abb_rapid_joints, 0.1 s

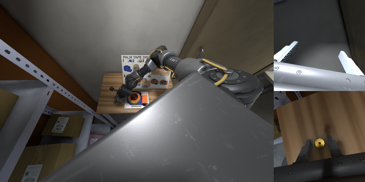R joints 63 28 -114 98 -19 -33 -92, 483 -83 24, 34 40 -85, 76 -65 0, 41. L joints 148 -10 -72 51 -39 8 93, 426 -268 1018, 45 -89 -2, -72 -35 -60, 110. Torso joints 920. Base. Head -36 60. Camera 105 -40 749, 41 -29 -87, -59 -81 0
T_ROB_R: MoveAbsJ [63.2,27.5,-114.2,97.8,-19.0,-32.7,-92.1], vmax, fine, tool0;
T_ROB_R: g_MoveTo 41.1;
T_ROB_L: MoveAbsJ [148.0,-10.1,-72.3,51.1,-39.2,7.7,93.0], vmax, fine, tool0;
T_ROB_L: g_MoveTo 110.0;
Set_torso [919.8];
Set_base [0.0,0.0,0.0];
Set_head [-35.9,59.9];

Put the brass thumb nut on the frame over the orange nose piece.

T_ROB_R: MoveAbsJ [62.8,27.1,-114.3,96.8,-18.6,-32.1,-92.7], vmax, fine, tool0;
T_ROB_L: MoveAbsJ [148.0,-10.1,-72.3,51.0,-39.2,7.7,93.0], vmax, fine, tool0;
Set_base [0.0,-0.1,0.0];
